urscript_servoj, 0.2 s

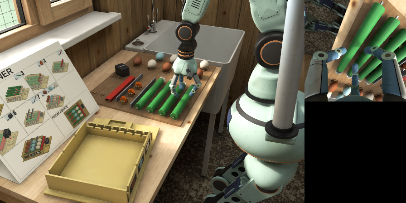R joints -3 12 145 -1 16 4, 270 16 66, 0 0 -100, 100 0 0, 52, tips 0 -34 146, 30 17 146, -30 17 146. Torso joints 291. Base. Camera -12 955 650, 34 -77 -55, -91 -41 0
servoj([-0.0544, 0.2158, 2.5268, -0.0197, 0.2790, 0.0772])
rq_move(162)
set_thumb([0.000, -0.034, 0.146])
set_index([0.030, 0.017, 0.146])
set_middle([-0.030, 0.017, 0.146])
set_torso([0.291])
set_base([0.000, 0.000, 0.0000])

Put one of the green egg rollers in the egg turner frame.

servoj([-0.0543, 0.2629, 2.5263, -0.0251, 0.2330, 0.0825])
